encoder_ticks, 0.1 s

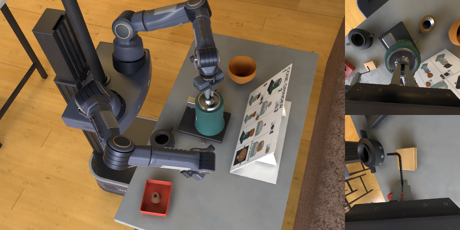R joints 41 61 44 76 132 -90 -56, 449 -313 75, -47 16 -87, 82 -28 -50, 4. L joints 2 71 75 75 105 -100 -153, 493 -40 242, 1 0 -100, 67 75 0, 8. Torso joints 539. Base. Camera 714 -918 1503, -22 50 -84, 96 28 -9
2516,2740,2548,2908,3549,1022,1409,4,2068,2852,2903,2904,3244,911,311,8,539,0,0,2048

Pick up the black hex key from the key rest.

2520,2734,2555,2914,3550,1028,1403,0,2068,2853,2903,2902,3244,910,310,20,539,0,0,2048
